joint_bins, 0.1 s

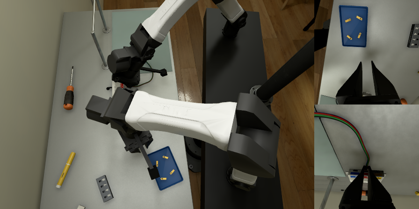R joints 37 41 87 27 102 26, 462 -15 817, 46 9 -88, -16 99 1, 9. L joints 14 18 95 67 90 -40, 370 253 924, -2 0 -100, 80 60 -1, 22. Camera 322 357 1546, 3 -38 -93, -99 -10 1

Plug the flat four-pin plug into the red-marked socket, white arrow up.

128 128 128 128 128 128 0 128 128 128 128 128 128 73
